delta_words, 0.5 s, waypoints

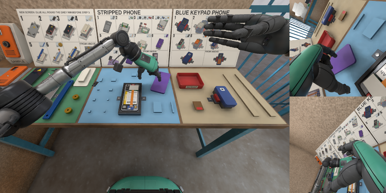R 178 84 279, -100 1 0, 1 10 100, 96, tips 15 -12 123, 21 106 124, 4 106 125, -13 107 122, -28 104 102. L 25 345 408, 8 96 26, -98 2 21, 58, tips 15 3 125, 15 -96 125, 6 -43 74, -10 -40 66, -21 -38 59. Base. Head 0 38. Camera 1220, 0 76 64, 100 0 0

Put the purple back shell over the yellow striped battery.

Rt500500500 L right 58 down 16 away 25 tipaway 12 cw 8 tipright 2t500500500i500500500m500500500r500500500l500500500 B500500500
